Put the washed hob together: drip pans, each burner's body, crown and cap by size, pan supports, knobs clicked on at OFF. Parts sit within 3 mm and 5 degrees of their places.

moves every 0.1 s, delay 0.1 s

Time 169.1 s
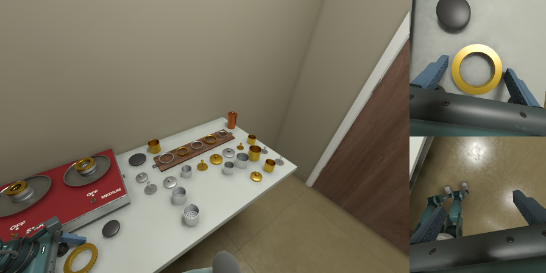C537 R608549297499600500599501489110e633528235 L412639287541588522548499412092e366538227

hold
hold
hold
hold
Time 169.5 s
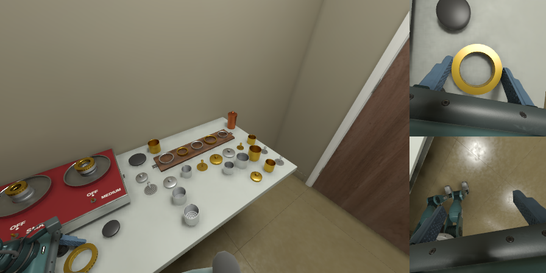C537 R608549297499600500599501489110e633528235 L412639287541588522548499412079e366538227

hold
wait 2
L500492501
L499483501500499500500e503498485
L494472502500492500500e506494473
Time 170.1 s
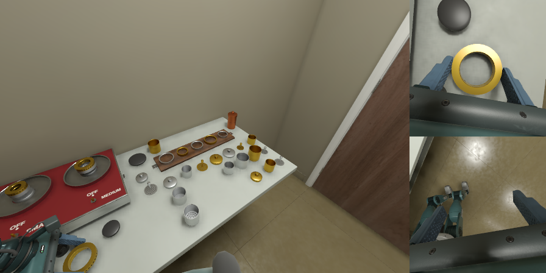C537 R608549297499600500599501489110e633528234 L412636287541588522549499413079e367537224

L486463503500485500500e510491464
L470462506500480500500
L455466508500477500500
L445473509500476500500
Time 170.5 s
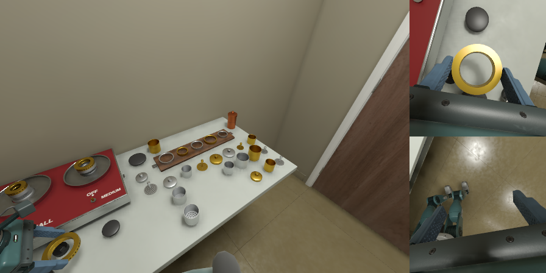C537 R608549297499600500599501489110e632528235 L400621289533589532571499429079e371533209

L441480510501476500500e508498482
L439486510501475500500e505502488
L438490510500475500500e501502497
L437491509500475500500e499500503
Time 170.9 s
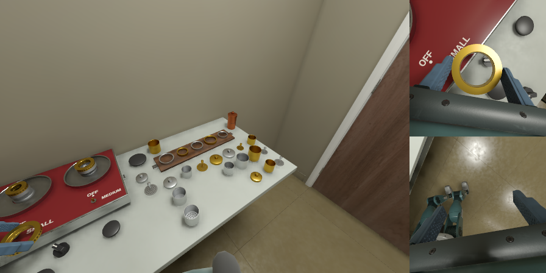C537 R608549297499600500599501489110e633528235 L374615293520588542591499459079e374533204

L437491509500475501500e497501507
L438492509500475501500
L437492509500476501500
L437493508500476501500
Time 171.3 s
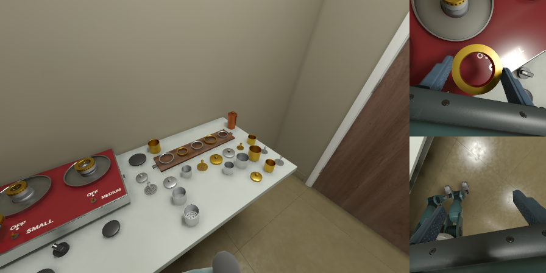C537 R608549297499600500599501489110e633528235 L351611297505588546600499490079e372533206

L437493508500475501500e492504520
L437494508500475501500
L437495508501475501500
L439499507500476501500
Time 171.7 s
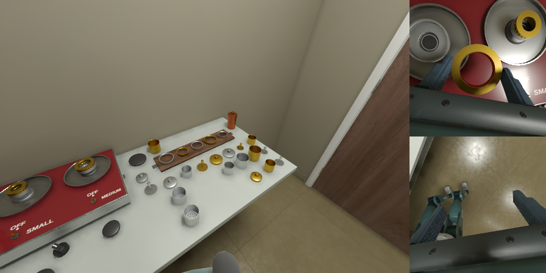C537 R608549297499600500599501489110e633528235 L323609300488589545596499527079e369535215

L443503507500478501500
L457508505500482501500
L473511502500487501500
L488508501500493501500
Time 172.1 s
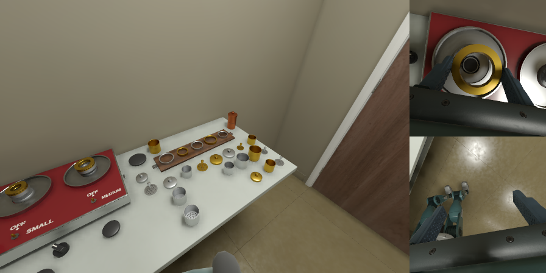C537 R608549297499600500599501489110e633528234 L301612302475588539583499556079e366538231

L497502500
hold
hold
hold
hold
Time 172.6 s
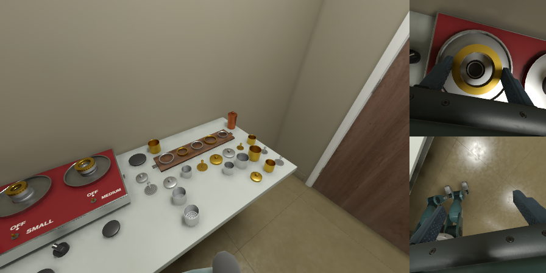C537 R608549297499600500599501489110e633528234 L300613302473588539582500557079e366538232

hold
L501500499
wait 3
L500502500
L500506500
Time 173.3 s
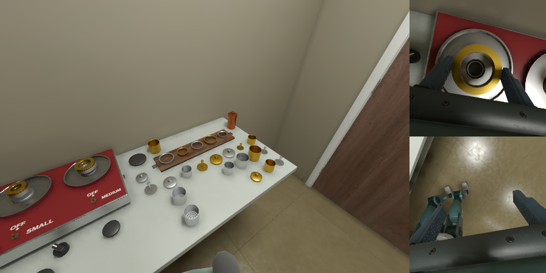C537 R608549297499600500599501489110e633528234 L301613302473588539582500557079e366539232

L500508500
L501507500
L501503500
hold
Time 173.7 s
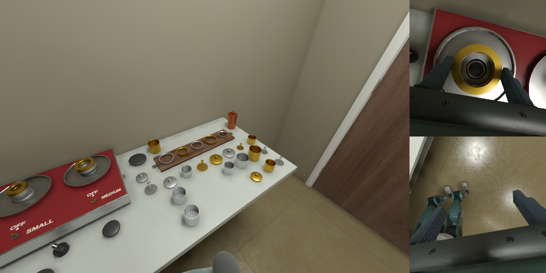C537 R608549297499600500599501489110e633528234 L301616302473588539582499557079e366539233

hold
L500500500500500500510
L500500500500500500508
hold
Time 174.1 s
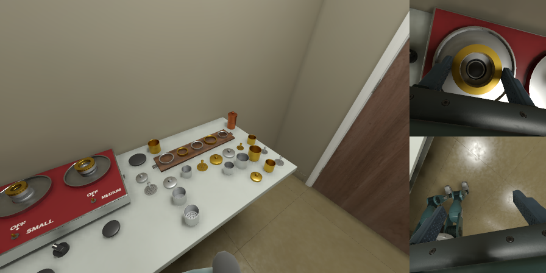C537 R608549297499600500599501489110e633528235 L301616302473588539582499557088e365539233

hold
hold
hold
L500490500
L502481500500500500477
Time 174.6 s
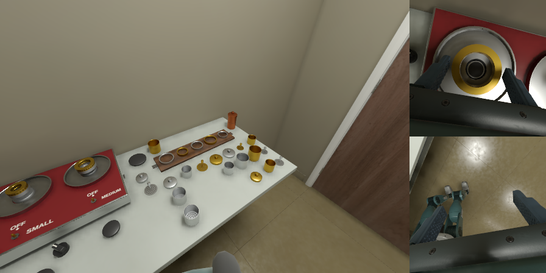C537 R608549297499600500599501489110e633528234 L301616302473588539582500557087e365539233

L513480500499499499500e501494486
L528486501497499497500e503490483
L546494502496498496500e503488482
L559501503495497495500
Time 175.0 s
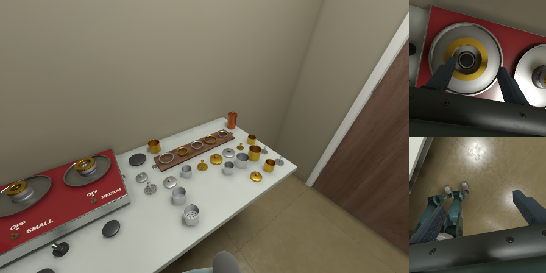C537 R608549297499600500599501489110e633528235 L312609302476590535581499559064e367535226

L566505503495497495500
L567508503495497494500
L567509503495497494500
L567510503494497494500e500498502
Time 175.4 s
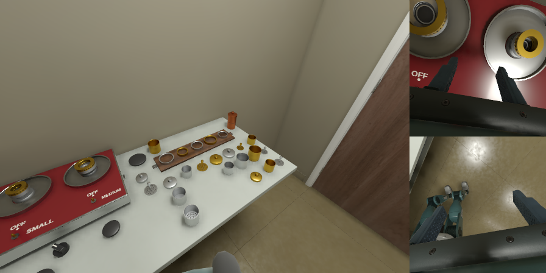C537 R608549297499600500599501489110e633528235 L340611304481594527578498562064e368529223

L567511503494497495500e498503507
L567510503494497495500e497506512
L567510503494497494500
L567510502494497494500
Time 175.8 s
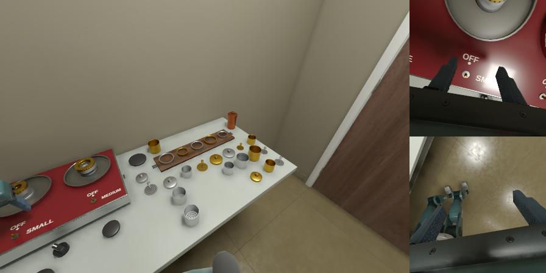C537 R608549297499600500599501489110e633528235 L369616305487598518575498566064e367531228

L567510503494497495500
L566511503494497495500
L566512503494497495500
L565514503494497495500
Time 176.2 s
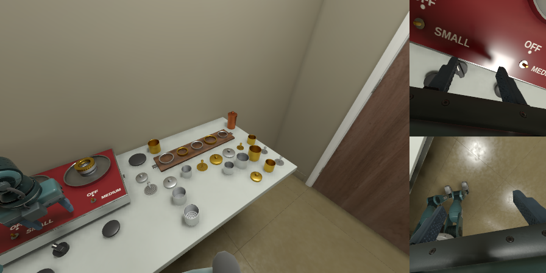C537 R608549297499600500599501489110e633528235 L394620306492599510573499569064e366536238

L563519502494497495500
L557524502495497496500
L540525501496497497500
L522523500497498498500
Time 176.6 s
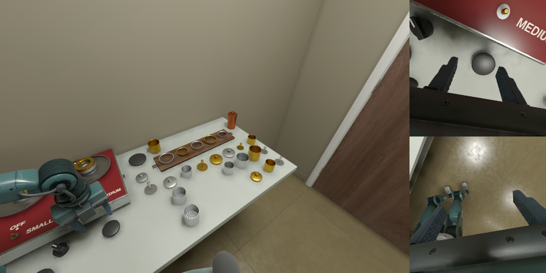C537 R608549297499600500599501489110e633528235 L419629307498600502570500572064e368549256

L508514500
L502505500
L500501500500500499500
hold
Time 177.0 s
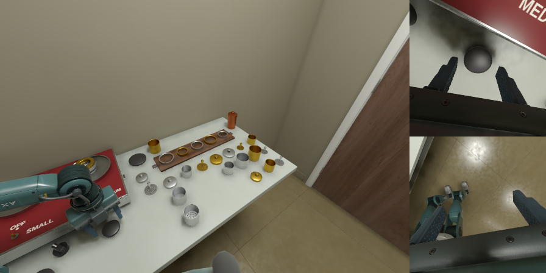C537 R608549297499600500599501489110e633528235 L423634307499600500568501573064e370554261

hold
hold
hold
L500507500
L500515500e502502505
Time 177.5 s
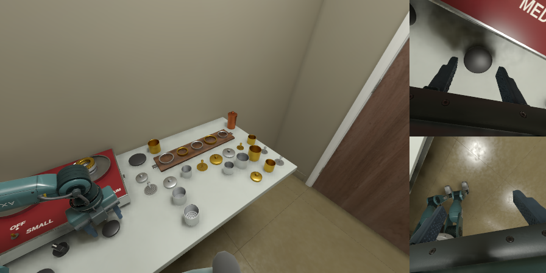C537 R608549297499600500599501489110e633528235 L423634307500600500568500573064e370553261

L500517500
L499513501
L500508499
L500503500
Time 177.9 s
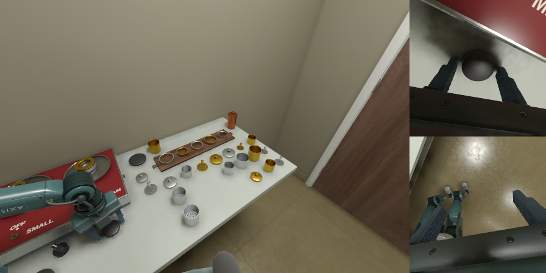C537 R608549297499600500599501489110e633528234 L422640307500600499568501573064e371555263

hold
L500500500500500500476
hold
hold
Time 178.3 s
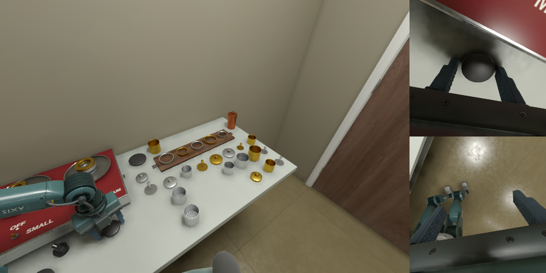C537 R608549297499600500599501489110e633528234 L422641307500600499568500573057e371555263

hold
hold
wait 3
L500492500
L499483501
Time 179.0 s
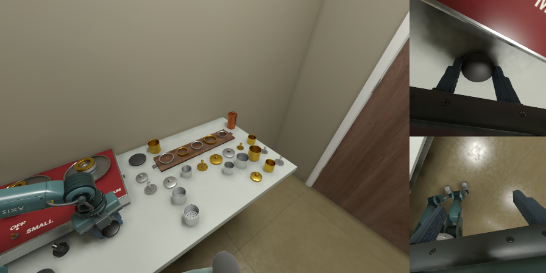C537 R608549297499600500599501489110e633528235 L422641307500600499568500573050e371555263

L496470502500499500500
L491460503500498500500
L477456506500497500500
L463457510499496500500
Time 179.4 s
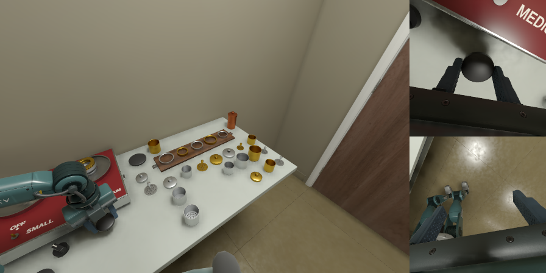C537 R608549297499600500599501489110e633528234 L420626308500600500567500574050e368548257

L451466513499496500500
L445476515500496500500
L441484516500496500500
L440489517500496501500
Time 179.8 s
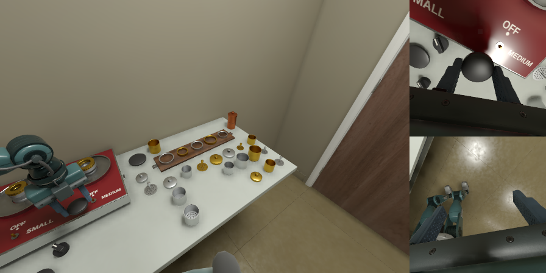C537 R608549297499600500599501489110e633528235 L401614313500600499563500578050e366543249

L439492516500496501500
L438493516501496501500
L438494516501496500500
L439496517500496500500
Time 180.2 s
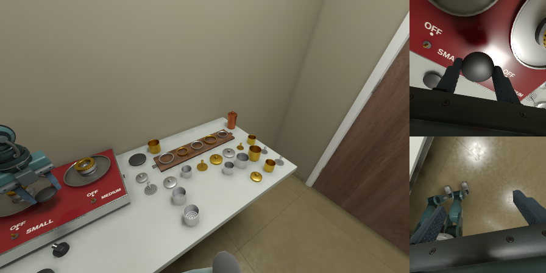C537 R608549297499600500599501489110e633528234 L375610320501600499558500581050e366541247

L440498517500496501500
L444500516500497501500
L457505512500497501500
L472509508
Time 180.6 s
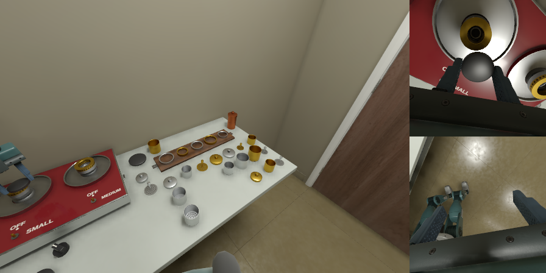C537 R608549297499600500599501489110e633528234 L347609327502600500553499585050e368546257

L486507504
L496503502
hold
hold
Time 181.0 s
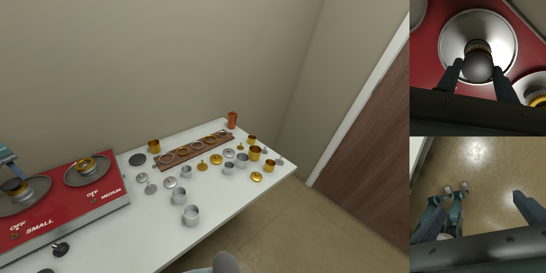C537 R608549297499600500599501489110e633528234 L342611329501600500552500585050e369548260

L500504500
L499508501
L500509501
L500508500
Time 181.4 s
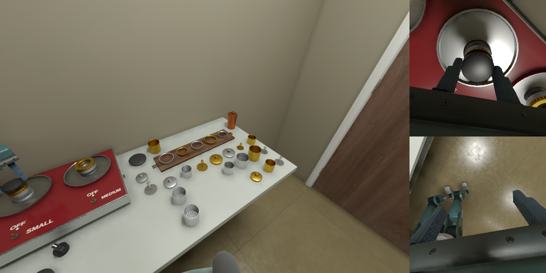C537 R608549297499600500599501489110e633528235 L342614329501600500552500585050e369549260

hold
hold
L501500500
hold
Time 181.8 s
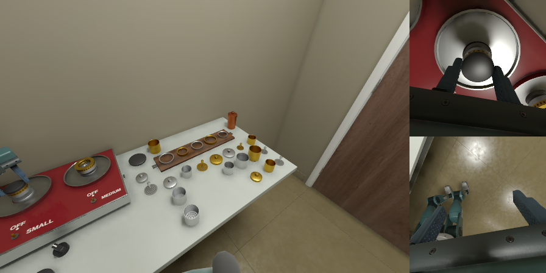C537 R608549297499600500599501489110e633528235 L342615329501600500552500585050e369549260

L500500500500499500510
L500500500500499500509
hold
L500500500
